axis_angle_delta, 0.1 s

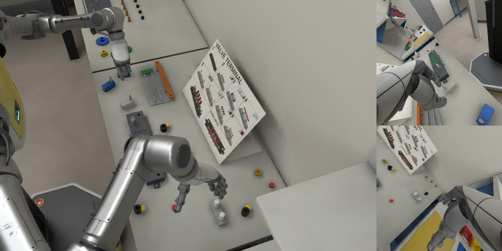R 538 -432 370, -17 -26 -95, 95 20 -23, 104, tips 9 -10 133, 25 112 135, 6 113 135, -11 113 131. L 474 298 143, 0 0 -100, 0 100 0, 17, tips 15 -27 134, 17 -74 136, 7 -47 80, -11 -43 71. Base. Camera 371 -798 1221, 21 56 -80, 94 -33 2

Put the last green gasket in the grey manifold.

right position: -0.2 0.0 0.1; thumb: 0.0 0.0 0.0; index: 0.0 0.0 0.0; middle: 0.0 0.0 0.0; ring: 0.0 0.0 0.0
left position: -0.2 0.0 0.1; gripper: 1.7; thumb: 0.0 0.0 0.0; index: 0.0 0.0 0.0; middle: 0.0 0.0 0.0; ring: 0.0 -0.1 0.0
base: 1.4 0.0 0.0
